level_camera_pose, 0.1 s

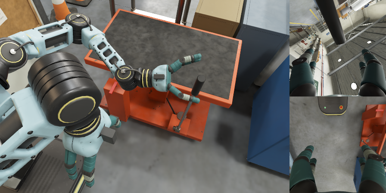R -90 431 137, 0 100 0, 34 0 94, 112, tips 19 -66 131, 19 66 131, -19 66 131, -19 -66 131. L 170 510 378, 97 -20 -14, 3 -49 87, 112, tips 19 66 131, 19 -66 131, -19 -66 131, -19 66 131. Camera 1460, 2 85 52, 100 -3 0
R477608284500600500534500594112t500500500i500500500m500500500r500500500 L542628344597480486503451587112t500500500i500500500m500500500r500500500

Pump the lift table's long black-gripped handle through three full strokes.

L539637346599488510487473595112
